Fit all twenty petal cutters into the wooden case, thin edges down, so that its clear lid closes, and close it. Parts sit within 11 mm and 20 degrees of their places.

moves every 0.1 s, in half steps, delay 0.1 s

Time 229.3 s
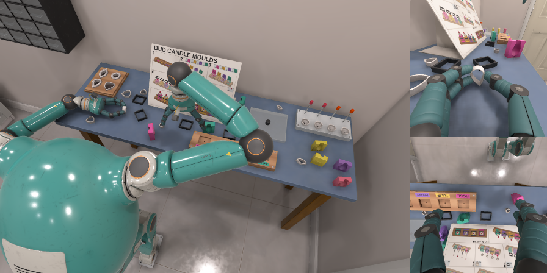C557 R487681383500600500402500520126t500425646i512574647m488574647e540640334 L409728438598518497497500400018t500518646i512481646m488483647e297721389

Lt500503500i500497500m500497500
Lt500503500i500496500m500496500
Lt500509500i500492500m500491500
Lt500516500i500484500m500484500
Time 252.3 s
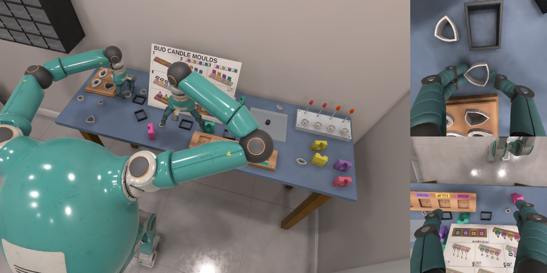C557 R487681383500600500402500520126t500425646i512574647m488574647e540640334 L409730467500600500459500409036t500526646i512473647m488473647e344671432

Lt500493498i500504499m500504499
Lt500489496i500506498m500507498
Lt500490497i500507498
hold
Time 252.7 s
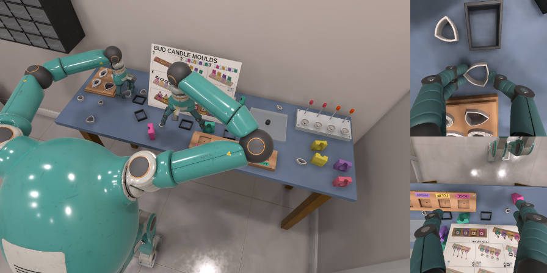C557 R487681383500600500402500520126t500425646i512574647m488574647e540640334 L409730467500600500458500409034t500525645i512473647m488473646e344671432

L500496500i500508498
L498480500
L496464502500496500500
L486456505500484500500
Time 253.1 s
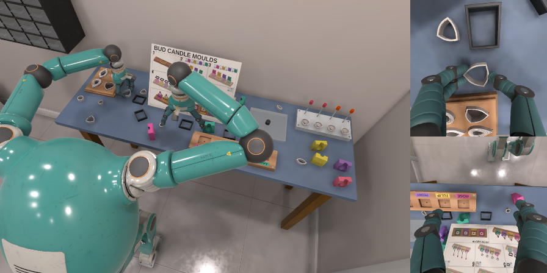C557 R487681383500600500402500520126t500425646i512574647m488574647e540640334 L409727467500600500459500409034t500525645i512473647m488473646e343671432

L477460510500468500500
L464472518500442500500
L452486523500420500500
L446494526500410498500
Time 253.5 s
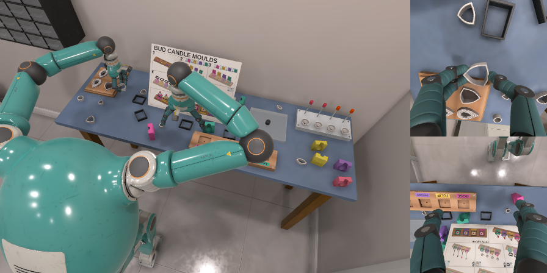C557 R487681383500600500402500520126t500425646i512574647m488574647e540640334 L403720470500600500490500401034t500525645i512473647m488473646e340667432

L444496526500408498500
L448500524500414500500
L456502521500428500500
L462502518500446500500
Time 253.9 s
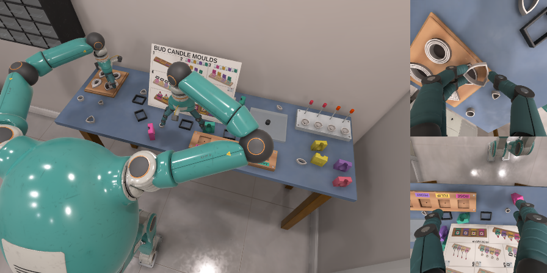C557 R487681383500600500402500520126t500425646i512574647m488574647e540640334 L392720475500600500552500414034t500525645i512473647m488473646e333666430

L467504515500462500500
L479510510500478500500
L488516505
L496514502500498500500
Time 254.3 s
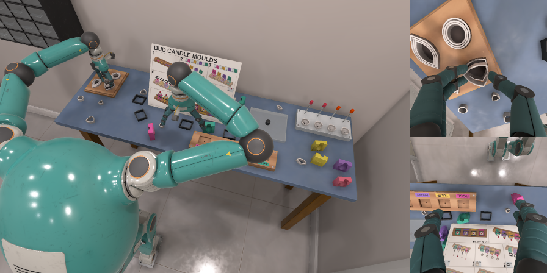C557 R487681383500600500402500520126t500425646i512574647m488574647e540640334 L386721478501600500571500430034t500525645i512473647m488473646e329667430

hold
L500502500
hold
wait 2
L500504500
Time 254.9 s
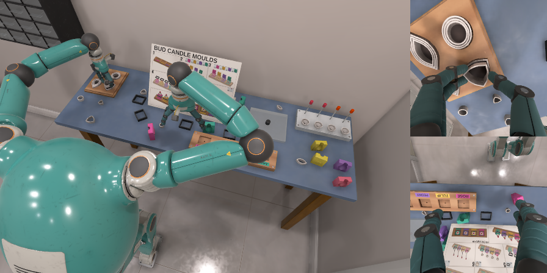C557 R487681383500600500402500520126t500425646i512574647m488574647e540640334 L386723478501600500571500430034t500525645i512473647m488473646e329668430

L500506500
L502506500
L502506500
hold
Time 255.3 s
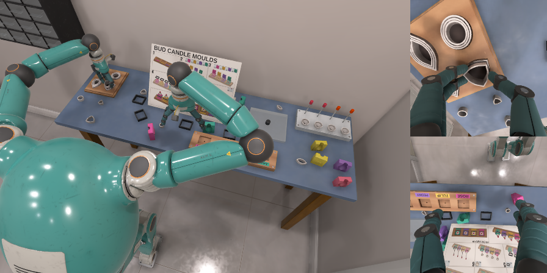C557 R487681383500600500402500520126t500425646i512574647m488574647e540640334 L386724478501600500571500430034t500525645i512473647m488473646e329668430

L500502500
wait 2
L500502500t500496499i500504499m500504499
Lt500499500i500501500m500500501
Lt500501500i500498500m500498500
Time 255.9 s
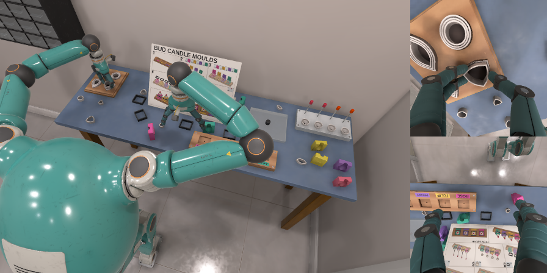C557 R487681383500600500402500520126t500425646i512574647m488574647e540640334 L386724478501600500571500430035t500525645i512473647m488473646e329668430

L500500500t500502500i500497500m500497500
L500498500t500504500i500496500m500496500
L500492500t500508500i500493500m500493500
L500478496i500495500m500495500
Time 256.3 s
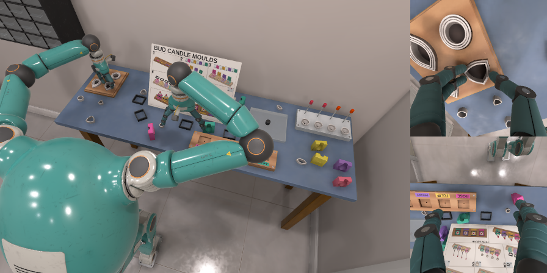C557 R487681383500600500402500520126t500425646i512574647m488574647e540640334 L386724478501600500571500430042t500529646i512470647m488470646e329668430

L497470488500498500500t500505500i500497500m500497500
L493476469500492500500
L488488447500480500500e463486490
L484496427500458500500t500501500
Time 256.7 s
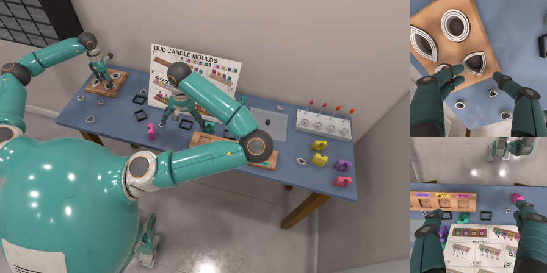C557 R487681383500600500402500520126t500425646i512574647m488574647e540640334 L385719474501600500574500433051t500535645i512466647m488466646e326666429

L481498414498436500500
L478500402498420500500
L477500394498412500500
L477502398498416498500
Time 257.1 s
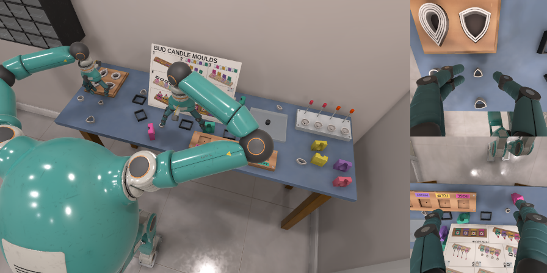C557 R487681383500600500402500520126t500425646i512574647m488574647e540640334 L381719454500600501597500476052t500535645i512466647m488466646e314664424

L480502410500424498500
L483502419498434500500
L485504431498446500500e476484482
L488508441498460500500e476488484
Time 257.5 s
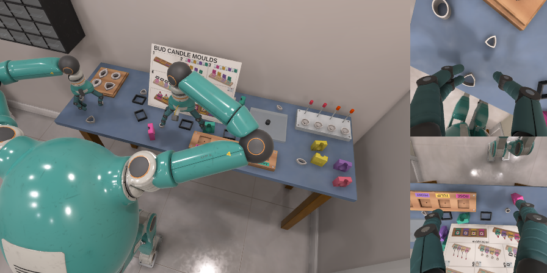C557 R487681383500600500402500520126t500425646i512574647m488574647e540640334 L377719435500600501596500528052t500535645i512466647m488466646e304662419

L491512453498476500500
L493518473498488500500
L497520488
L500516496
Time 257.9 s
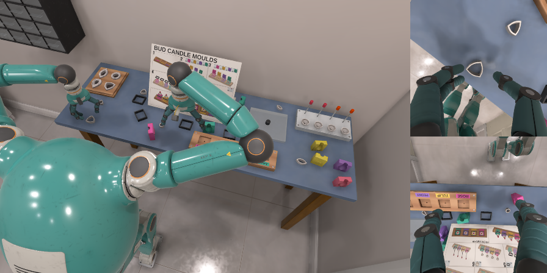C557 R487681383500600500402500520126t500425646i512574647m488574647e540640334 L375722427500600501590500543052t500535645i512466647m488466646e301661416

hold
L500502500
hold
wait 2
L500512498t500495500i500505500m500505500
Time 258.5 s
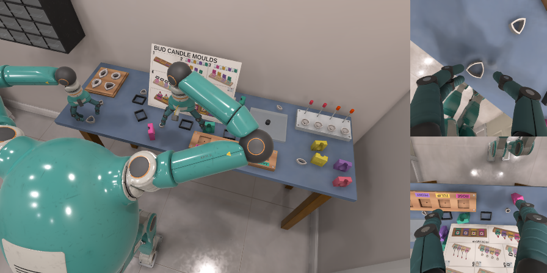C557 R487681383500600500402500520126t500425646i512574647m488574647e540640334 L375723426500600500590500543052t500535645i512466647m488466646e301662416

L498522496
L498526496t500495500i500505500m500505500
L498522496t500495500i500505500m500505500
L500516498t500495500i500505500m500505500
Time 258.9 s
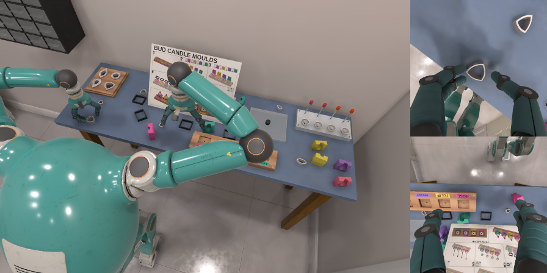C557 R487681383500600500402500520126t500425646i512574647m488574647e540640334 L374727426500600500590500543043t500531646i512470647m488470647e300664416

L500512500t500495500i500505500m500505500
Lt500495500i500505500m500505500
Lt500495500i500505500m500505500
Lt500495500i500505500m500505500
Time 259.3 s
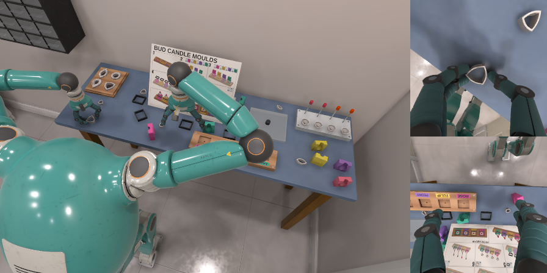C557 R487681383500600500402500520126t500425646i512574647m488574647e540640334 L374730425500600500590500543032t500525646i512476647m488476646e300666416

Lt500500499i500502500m500501500
Lt500496499i500502499m500502499
Lt500493497i500505498m500504498
Lt500490497i500506498m500506498
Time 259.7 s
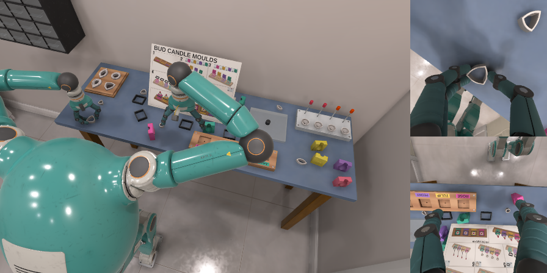C557 R487681383500600500402500520126t500425646i512574647m488574647e540640334 L374730425500600500590500543028t500524645i512478647m488478647e300666416

hold
L500496500i500507498
L500482500
L500464504
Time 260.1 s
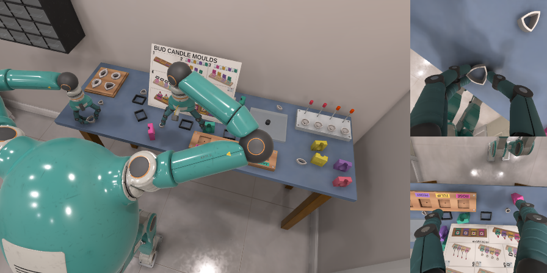C557 R487681383500600500402500520126t500425646i512574647m488574647e540640334 L374729425500600500590500543027t500522645i512478647m488478646e300665416

L504454516500496500500
L508454533500490500500
L512468557500476500500
L519480581500462500500
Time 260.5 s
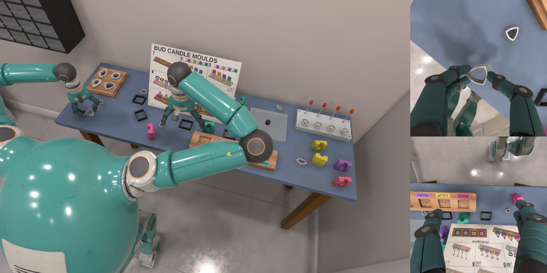C557 R487681383500600500402500520126t500425646i512574647m488574647e540640334 L375720431500600500588500548027t500522645i512478646m488478646e301662417

L525492600500448500500e543498528
L526496614500438500500e552502531
L524498614502436500500e560504532
L523500606502442500500e561508530
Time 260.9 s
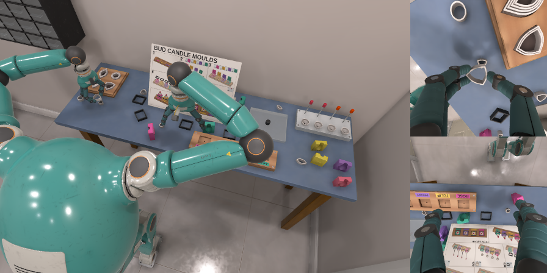C557 R487681383500600500402500520126t500425646i512574647m488574647e540640334 L380718453500600499562501579027t500522645i512478646m488478646e310662422

L522500594502450500500
L519504581502458500500
L515506569502470500500
L512508553502482500500
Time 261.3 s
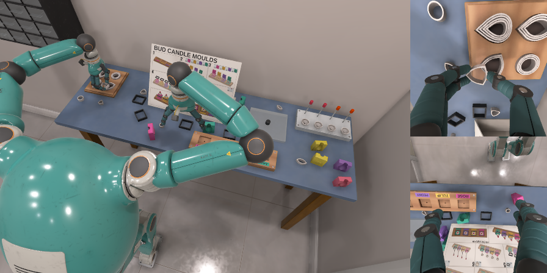C557 R487681383500600500402500520126t500425646i512574647m488574647e540640334 L384719472500600500531500595027t500522645i512478646m488478646e323664428

L507516531
L503520514
L500516504
L500508502
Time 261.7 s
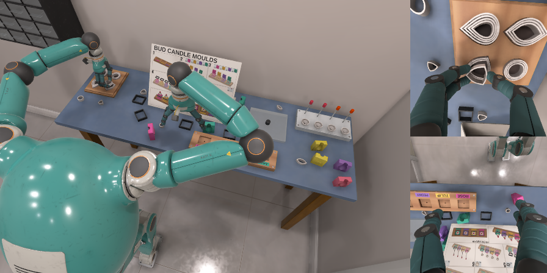C557 R487681383500600500402500520126t500425646i512574647m488574647e540640334 L386722478499600500526500597027t500522645i512478646m488478646e329665430

hold
L500502500
hold
hold
hold
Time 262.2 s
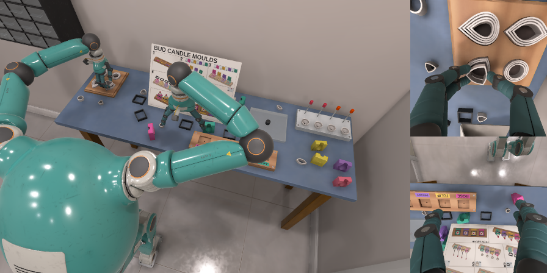C557 R487681383500600500402500520126t500425646i512574647m488574647e540640334 L386723478500600501526500597027t500522645i512478646m488478646e329666430

L498500502
hold
L498502502
L500504502500502500500
L500506502
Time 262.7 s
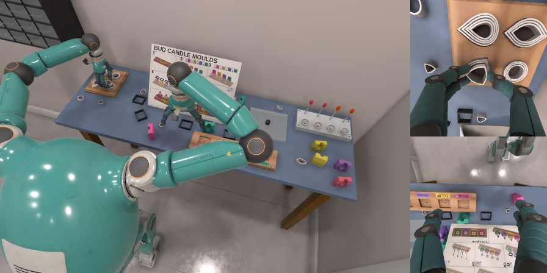C557 R487681383500600500402500520126t500425646i512574647m488574647e540640334 L385723479500600501526500597027t500522645i512478646m488478646e329666430

hold
L500504500
hold
hold
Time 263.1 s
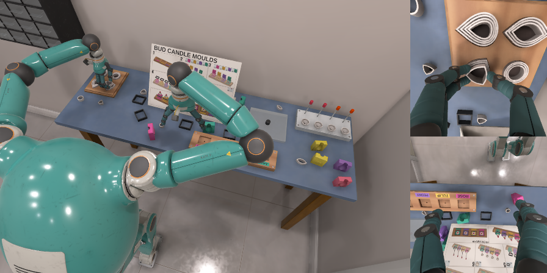C557 R487681383500600500402500520126t500425646i512574647m488574647e540640334 L386724479500600500527500596027t500522645i512478646m488478646e329667430

hold
L500500500t500496499i500503499m500503499
L500502500t500500501i500501500m500501500
L500500500t500502500i500498500m500498500
Lt500503500i500497500m500497500
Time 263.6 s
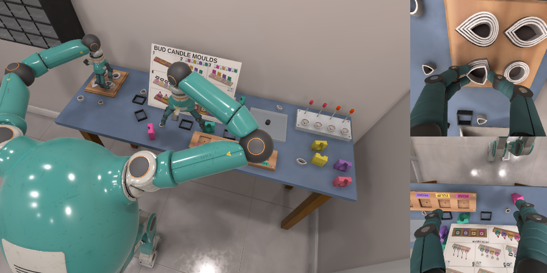C557 R487681383500600500402500520126t500425646i512574647m488574647e540640334 L386724479500600501527500596029t500524646i512478647m488478646e329667430

L500496500t500503499i500496500m500496500
L500490500t500504500i500495500m500495500
L504472498
L510458495500504500500t500503500
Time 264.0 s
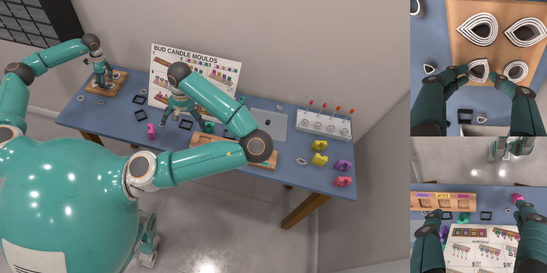C557 R487681383500600500402500520126t500425646i512574647m488574647e540640334 L386723479500600501527500596037t500527645i512473647m488473646e329666430

L527456489500514500500
L546462481500528500500
L571474470500550500500
L591486462500568500500
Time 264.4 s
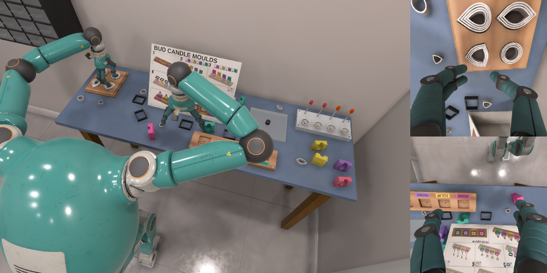C557 R487681383500600500402500520126t500425646i512574647m488574647e540640334 L393714476500600501541499591041t500529645i512472647m488472646e333662430

L598496459500574500500
L598498459500574500500
L589500463500566500500
L579502468500558500500
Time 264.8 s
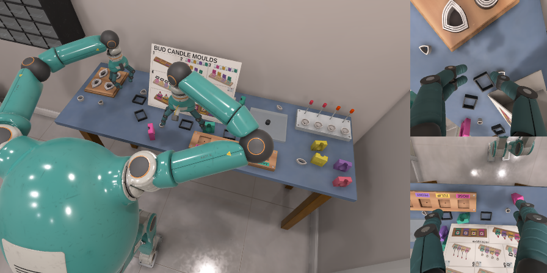C557 R487681383500600500402500520126t500425646i512574647m488574647e540640334 L414713467500600500582500557041t500530645i512472647m488472646e346662432

L566504473500542500500
L552508478500526500500
L533514486500512500500
L515518494500504500500
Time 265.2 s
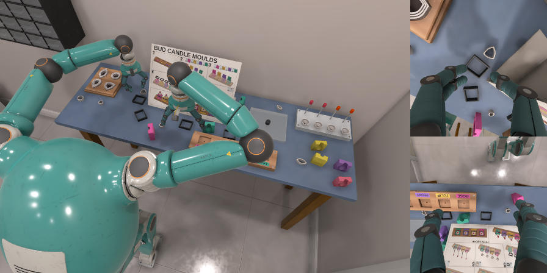C557 R487681383500600500402500520126t500425646i512574647m488574647e540640334 L427714462500600500595500532041t500530645i512472647m488472646e358662431

L504514500
L502508500
L500504500
hold
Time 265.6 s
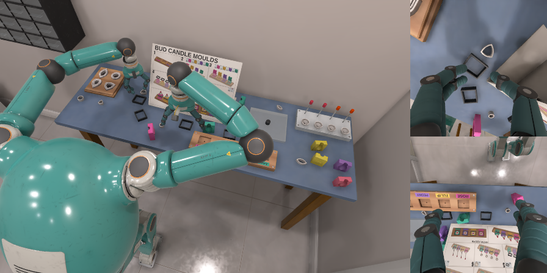C557 R487681383500600500402500520126t500425646i512574647m488574647e540640334 L428716461500600500595500532041t500530645i512472647m488472646e360664431

hold
hold
L497500492t500509500i500491500m500491500
L494500483t500513500i500487500m500487500
L489500469498500502500t500511500i500489500
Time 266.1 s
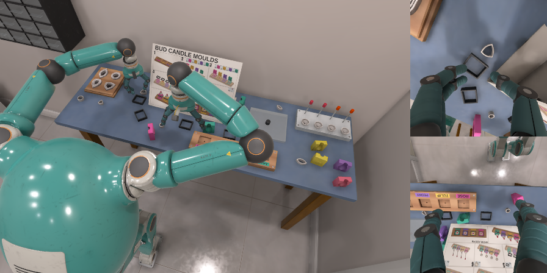C557 R487681383500600500402500520126t500425646i512574647m488574647e540640334 L428717461500600500595500532044t500531645i512470647m488470646e359664431

L483500456499500506500
L478502446497500508500
L474502446497500508500m500499500
L466502465497500508500
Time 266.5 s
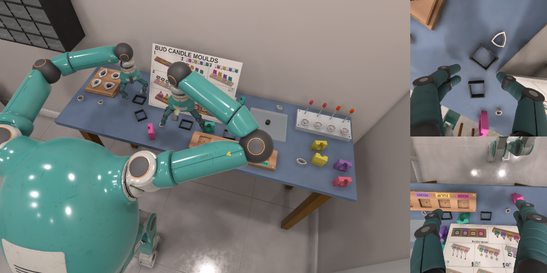C557 R487681383500600500402500520126t500425646i512574647m488574647e540640334 L424717452497600499595503532065t500542645i512460647m488459646e355664432

L461502494497500508500
L475510527495500509500
L492516553495500509500
L506522562497500508500
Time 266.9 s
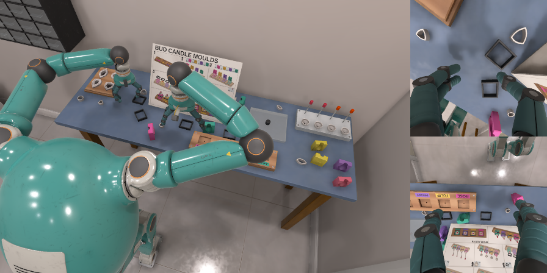C557 R487681383500600500402500520126t500425646i512574647m488574647e540640334 L417718450491600497594510532065t500542645i512460647m488459646e351664432

L512522561499500508500
L516520557499500506500
L515518549500500504500
L510514535
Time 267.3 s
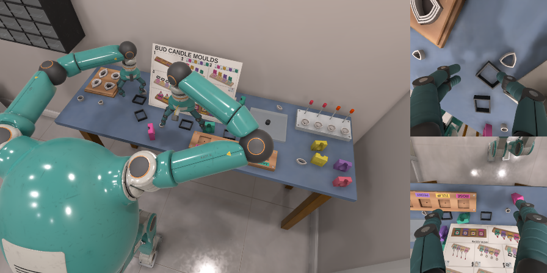C557 R487681383500600500402500520126t500425646i512574647m488574647e540640334 L419722463485599494594516531065t500542645i512460647m488459646e362665431

L504510522
L503510512
L502514504500500500500
L502514500
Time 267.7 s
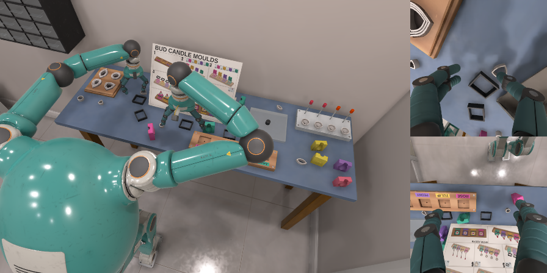C557 R487681383500600500402500520126t500425646i512574647m488574647e540640334 L421725468484599495593517532065t500542645i512460647m488459646e368666430

L500512500
hold
L498504500
L498502504
